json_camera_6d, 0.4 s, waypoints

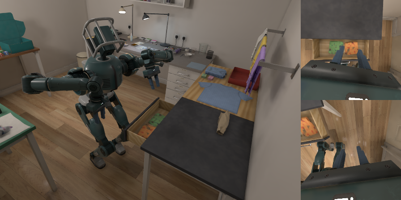R -263 99 914, -5 82 56, -45 48 -75, 36. L 33 -91 1144, 26 92 29, -67 39 -63, 41. Base. Camera 1592, 6 -82 -57
{"right": {"position": [-0.263, 0.099, 0.914], "rotation": [0.890, 0.296, -0.347, -0.453, 0.483, -0.750], "gripper": 0.036}, "left": {"position": [0.033, -0.091, 1.144], "rotation": [0.695, 0.028, -0.719, -0.669, 0.392, -0.631], "gripper": 0.041}, "base": [0.000, 0.000, 0.000]}

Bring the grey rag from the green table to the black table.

{"right": {"position": [-0.263, 0.100, 0.914], "rotation": [0.890, 0.296, -0.347, -0.453, 0.483, -0.750], "gripper": 0.036}, "left": {"position": [0.033, -0.091, 1.144], "rotation": [0.694, 0.028, -0.719, -0.669, 0.392, -0.631], "gripper": 0.041}, "base": [0.009, -0.009, -0.179]}
